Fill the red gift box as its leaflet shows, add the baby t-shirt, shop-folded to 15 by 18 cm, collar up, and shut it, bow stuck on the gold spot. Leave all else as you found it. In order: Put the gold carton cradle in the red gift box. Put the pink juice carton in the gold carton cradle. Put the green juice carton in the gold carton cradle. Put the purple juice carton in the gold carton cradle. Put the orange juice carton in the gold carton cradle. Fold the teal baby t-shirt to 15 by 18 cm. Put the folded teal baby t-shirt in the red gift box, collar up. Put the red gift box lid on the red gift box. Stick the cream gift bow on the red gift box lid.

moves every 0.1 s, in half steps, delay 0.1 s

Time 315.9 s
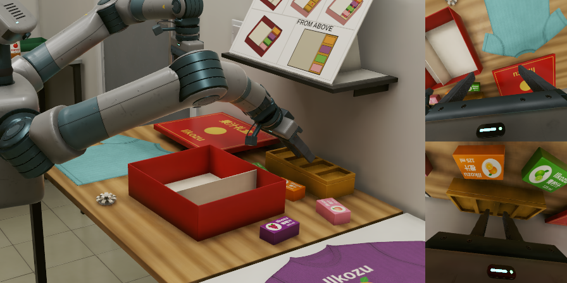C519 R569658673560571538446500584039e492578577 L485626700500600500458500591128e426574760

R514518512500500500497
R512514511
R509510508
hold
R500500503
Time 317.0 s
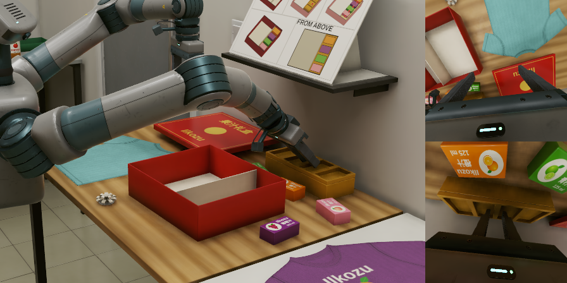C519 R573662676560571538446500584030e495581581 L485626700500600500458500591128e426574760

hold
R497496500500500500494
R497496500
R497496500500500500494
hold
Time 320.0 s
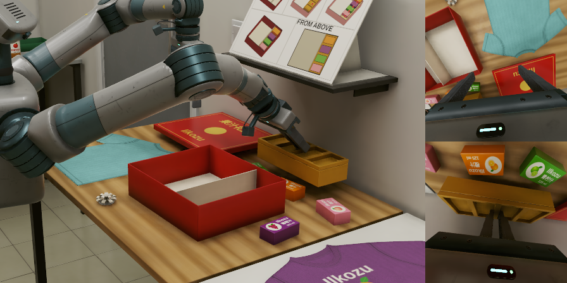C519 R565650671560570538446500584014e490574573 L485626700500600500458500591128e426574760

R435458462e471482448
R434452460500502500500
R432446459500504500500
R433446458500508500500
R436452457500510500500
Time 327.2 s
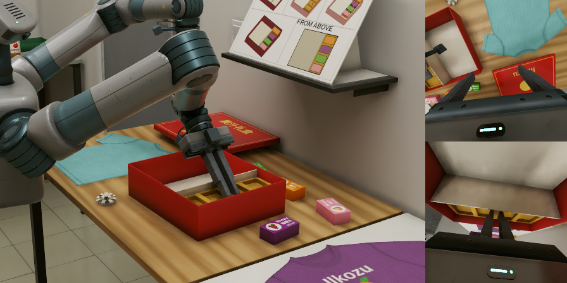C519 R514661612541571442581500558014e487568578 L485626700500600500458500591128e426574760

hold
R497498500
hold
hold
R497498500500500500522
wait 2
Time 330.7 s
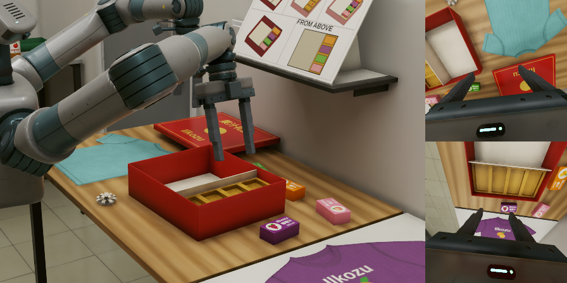C519 R515629598517595474584499554075e467568537 L485626700500600500458500591128e426574760

R499490483503506500500e489498491
R499488477503508500500e486496488
R500486473503508500500e483496485
R499486470504508498500e482500481
R499486467504510498500e480502477
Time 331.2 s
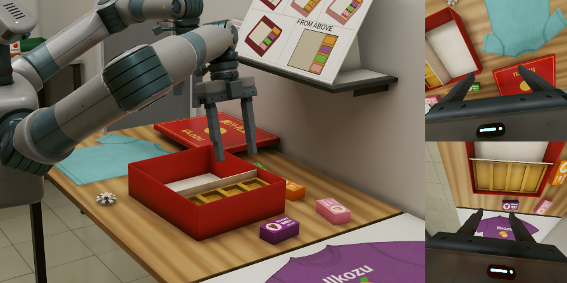C519 R515628594516596476586498550075e465568535 L485626700500600500458500591128e426574760

R499484462505510497500e477504475
R499484459507512498500e474504472
R497484455508512499500e471506469
R498484453508514499500e471508469
R495486451510514498500e471512466
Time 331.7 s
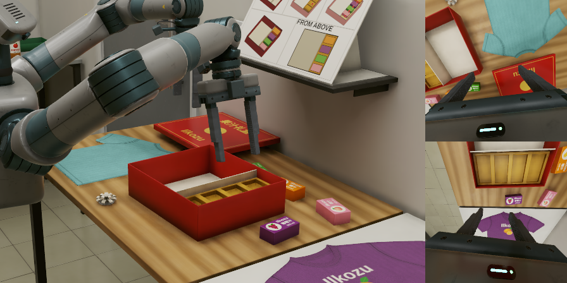C519 R516625585515597479590495543075e459569528 L485626700500600500458500591128e426574760

R497488449510516498500e468514464
R494490447511516499500e468518461
R495492445513516501500e468522461
R494494444514514499500e468524461
R492496445516514500500e466528460
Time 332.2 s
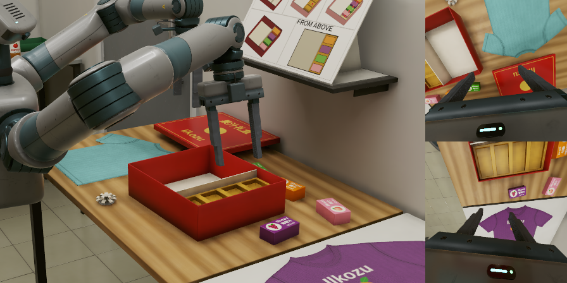C519 R515623573514598487595491531075e450574518 L485626700500600500458500591128e426574760

R491500447516514500500e468532461
R492504448517514502500e469536462
R493508451520514502500e471540464
R493510454520514502500e472542465
R493514457520512502500e475544468
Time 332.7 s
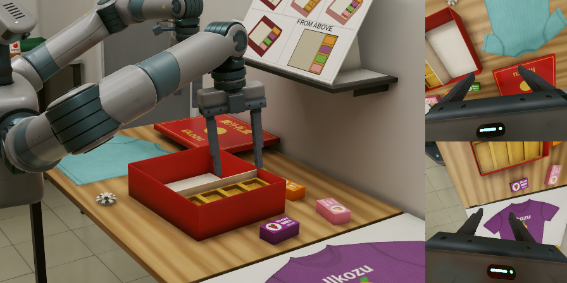C519 R514624562512599498597488520075e444581510 L485626700500600500458500591128e426574760

R493516462521510503500e481550470
R496520468521508503500e487554473
R497524473523508504500e490556475
R500526479523508504500e493556478
R502526486523506504500e497558482
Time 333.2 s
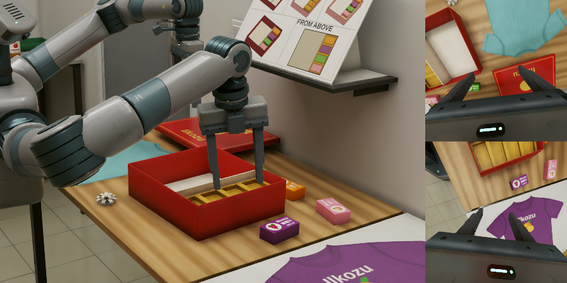C519 R514628554511598514599488511075e439593503 L485626700500600500458500591128e426574760

R504528493523504504500e500558484
R506528500523502504500
R509528505523500504500
R511528512523498504500e517558496
R513526519521496503500e524564500
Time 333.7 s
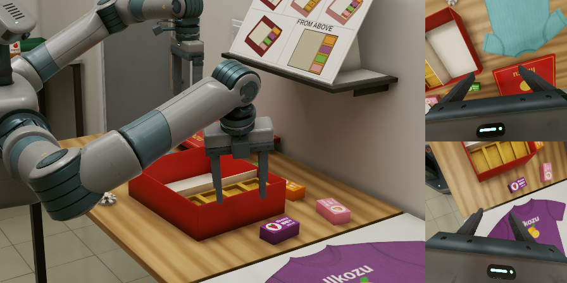C519 R516635552508594533599490506075e440607499 L485626700500600500458500591128e426574760

R516522527521496503500e534562506
R518520534521494503500e537558509
R519516538520492502500e542552513
R520512544517490502500e544550517
R522508548517490502500e547546522
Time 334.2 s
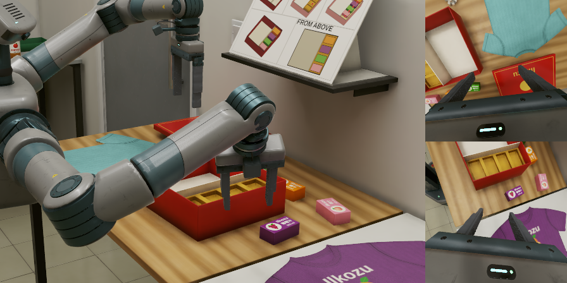C519 R520640559504588548599491509075e446619501 L485626700500600500458500591128e426574760

R523506552516490503500e550538525 Le504500495
R523504552514490502500e548530527
R523500552510488501500e553524528
R520502553506488502500e553516533 Le503500497
R519504546502488504500e552512532
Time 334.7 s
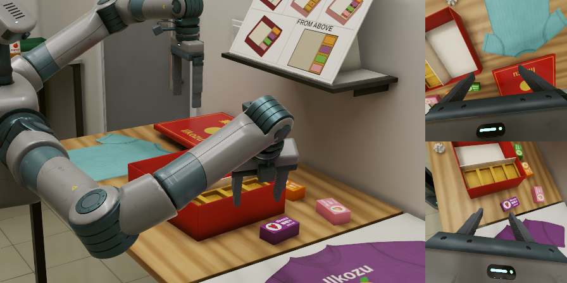C519 R525642568499583556599491515075e454624505 L485626700500600500458500591128e426574760

R517506541499488504500e548504534 Le501502496
R517504539497488503500e549500532
R515500537495488503500e545492534 Le502500494
R515496534495490503500e542488537
R513494533493490502500e541484536
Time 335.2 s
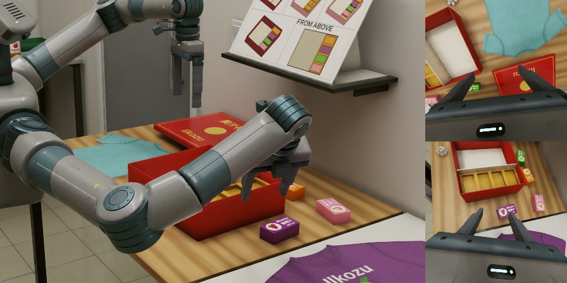C519 R529643577491583556597495524075e464625512 L485626700500600500458500591128e425573760

R513492530492490501500e539482534
R512488529492490501500e536478534 Le507510498
R512486526492492501500e536476534
R510482525490492499500e530472532
R510480522490492499500e530468532
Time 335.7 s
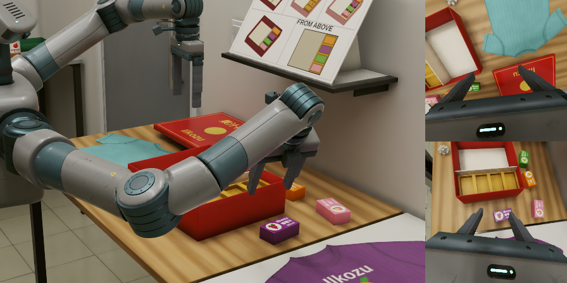C519 R533641584485586549595498532075e473619520 L485626700500600500458500591128e426574760

R510480519490494499500e523470528
R510480519490494499500e520468528
R511480518490496496500e523470528
R511478518490496496500e519468527
R511480515490496496500e519470527
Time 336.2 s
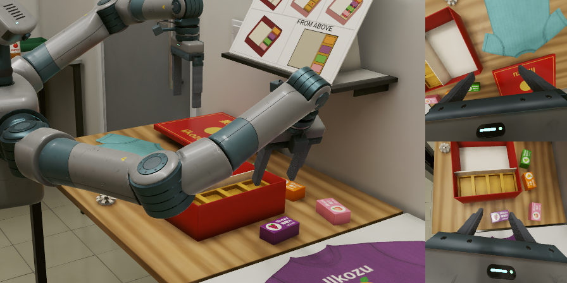C519 R536637588484589542593500536075e478612526 L485626700500600500458500591128e426574760

R509482514490496496500e519470527
R509480511490498496500e517472526
R509482511493498496500e513472522
R506484508493498496500e510476519
R506484508494498498500e510478519
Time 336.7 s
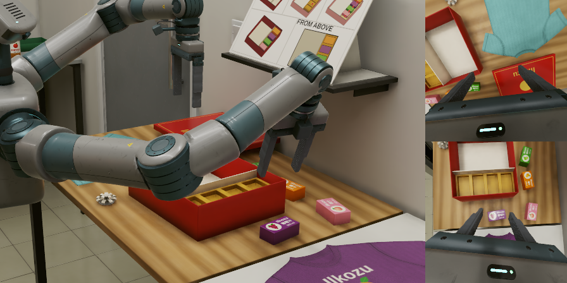C519 R539634590485592536592500538075e480606530 L485626700500600500458500591128e426574760

R505484507494500498500e511484518
R505486504496500499500e508486515
R502490504497500497500e506486511
R500492503497500497500
hold
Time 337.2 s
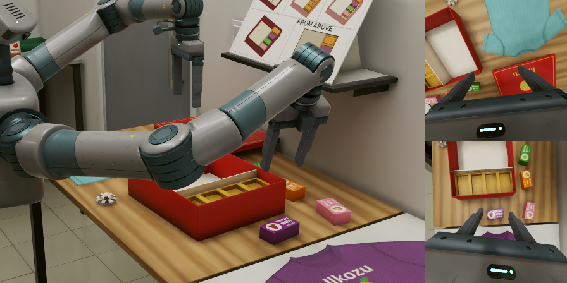C519 R540632591486594532592500539075e481603532 L485626700500600500458500591128e426574760

hold
hold
R516514512
R536534523
R562558538502500501500
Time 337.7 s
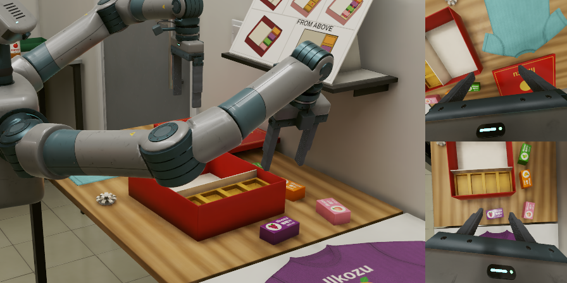C519 R541632592487594532592500539075e481603533 L485626700500600500458500591128e426574760

R575574548502502501500
R582578556
R579576556
R573568556501502498500
R567562554
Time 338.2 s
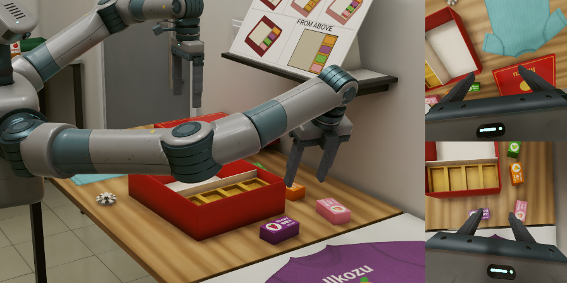C519 R558648603486593533592501538075e493607550 L485626700500600500458500591128e426574760

R560554553
R556548552500500497497
R550542552
R544536552
R533528545498502499500
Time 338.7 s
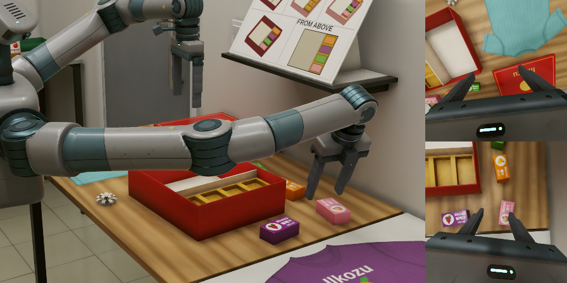C519 R570659613486593533593500538072e499610565 L485626700500600500458500591128e426574760

R521518534
R508508521
hold
R497498503
hold
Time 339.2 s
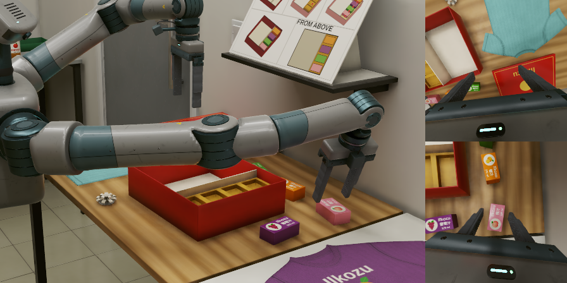C519 R576664620486593533593500537072e502612576 L485626700500600500458500591128e426574760

hold
R497502500500500500497
R498508499500500500494
R500514497
R500518497501500498496
R501522496
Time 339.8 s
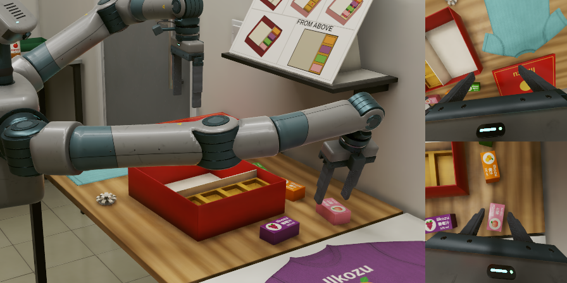C519 R576666619486593533593500537062e503613576 L485626700500600500458500591128e426574760

R501524496
R501520496
R498514499
R497506500
R494502500498500499497
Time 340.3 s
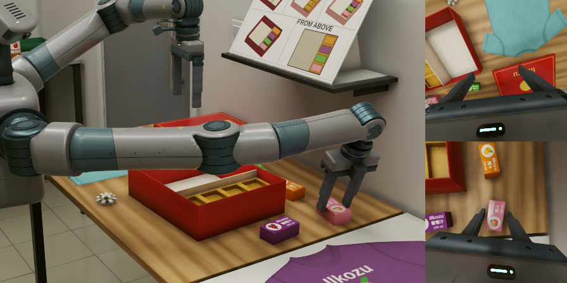C519 R577670618487593534593500537062e503615576 L485626700500600500458500591128e426574760

hold
hold
R497496500500500500500
hold
hold
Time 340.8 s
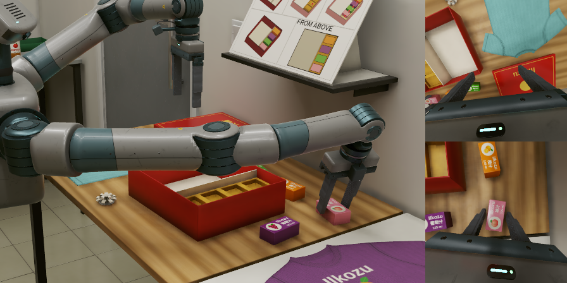C519 R577671618487593533593500537059e503615576 L485626700500600500458500591128e426574760

hold
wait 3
R493496502
hold
hold
hold
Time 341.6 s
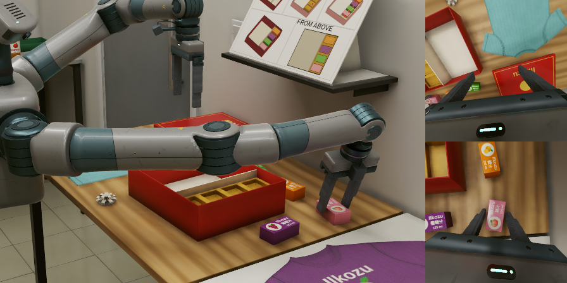C519 R577670618487593533593500537059e503615576 L485626700500600500458500591128e426574760

R494498500500500500497
R494498500500500500496
hold
R496496502500500500497
hold
R496496502500500500497
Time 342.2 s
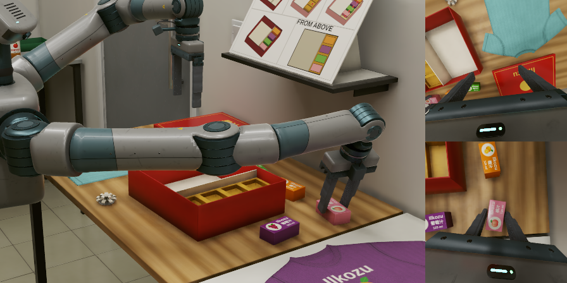C519 R577671618487593533593500537052e503615576 L485626700500600500458500591128e426574760

hold
R494498500500500500497
hold
R496498502500500500497
hold
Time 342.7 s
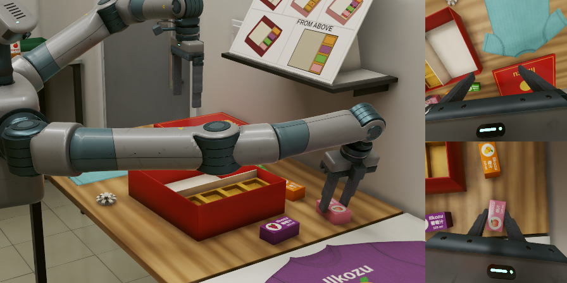C519 R577670618487593533593500537046e503615576 L485626700500600500458500591128e426574760

hold
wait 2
R494492500
R493486499
R488476495
R480468490
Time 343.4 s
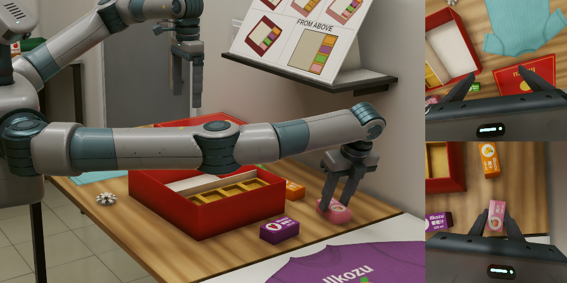C519 R577669618486593533593500537046e503615576 L485626700500600500458500591128e426574760

R465462480e484484446
R448458468e475482419
R433456458
R423454454
R416450456
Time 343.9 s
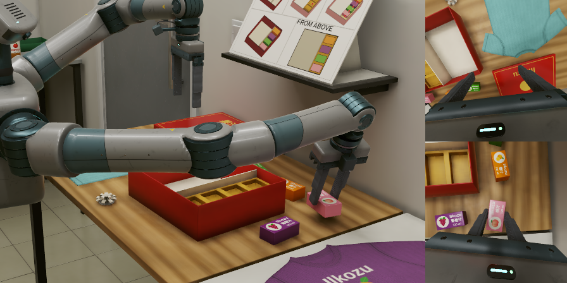C519 R566661611487593533593500537046e497611557 L485626700500600500458500591128e426574760

R412446458500498500500
R405438459500494500500
R401434458500490500500
R398436458502488501500
R394442457502488501500e452492431
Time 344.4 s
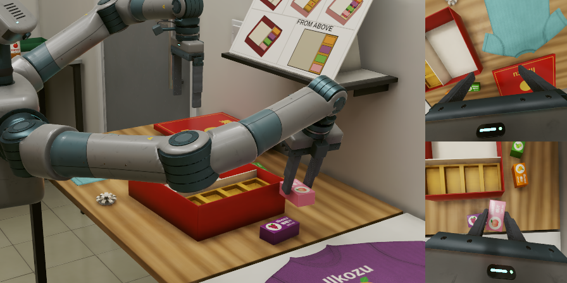C519 R549650603487594532591499540046e488609541 L485626700500600500458500591128e426574760

R393456462502486501500e449494434
R389470466500486503500e451506438
R380482479500484503500e452514442
R372488494500482503500e453512448
R365492509499482502500e457512455
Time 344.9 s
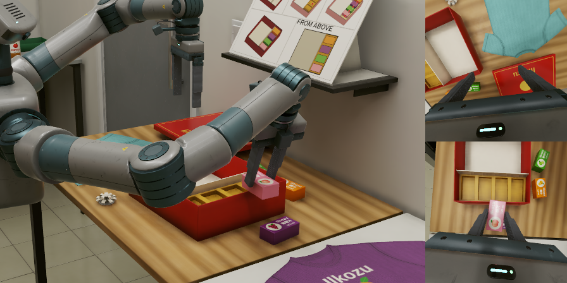C519 R523643596483593531586499550046e474610523 L485626700500600500458500591128e426574760

R367494519499484502500e464512463
R378494523500486503500e473508473
R397496524500490503500
R416502522
R433510518502496501500
